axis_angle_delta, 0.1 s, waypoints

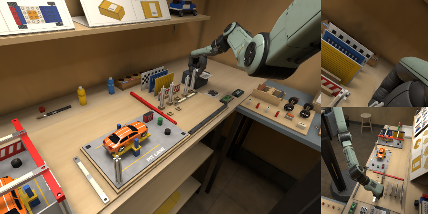R 106 -692 920, 4 -5 -100, 65 -76 6, 0, tips 19 42 148, 22 69 150, 8 53 84, -13 49 75. Base. Camera 326 148 1292, -6 -82 -57, -100 2 8

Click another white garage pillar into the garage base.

position: 0.0 0.0 0.3; rotation: 0.98 0.02 0.22 0.2; gripper: 0.0; thumb: 0.2 1.2 -0.4; index: 0.2 -1.2 -0.4; middle: 0.0 0.0 -0.2; ring: 0.0 0.0 -0.2
base: 0.0 0.0 0.0
